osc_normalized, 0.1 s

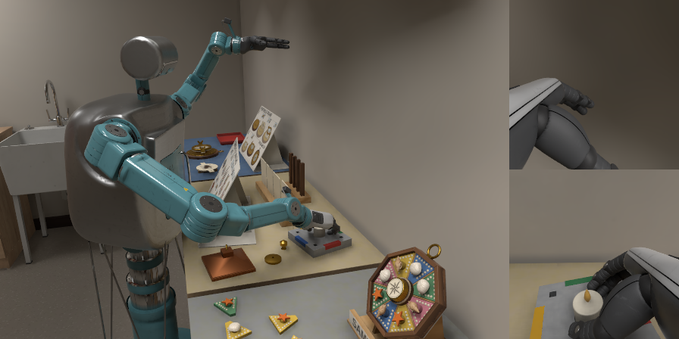R 594 36 51, -3 68 -74, 100 4 0, 48, tips 16 15 124, 21 77 125, 4 78 125. L 435 354 624, 78 -62 -8, -62 -79 4, 96, tips 15 12 123, 21 -106 124, 4 -106 125. Base. Camera 566 -1136 648, -14 94 -32, 99 14 -4

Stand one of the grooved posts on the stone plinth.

[0.000, 0.000, 0.000, 0.000, 0.000, 0.000, -0.09, 0.000, 0.000, 0.000, 0.000, 0.000, 0.000, 0.000, 0.000, 0.000, 0.000, 0.000, 0.000, 0.000, 0.000, 0.000, -1.00, 0.000, 0.000, 0.000, 0.000, 0.000, 0.000, 0.000, 0.000, 0.000, 0.000, 0.000, 0.000]
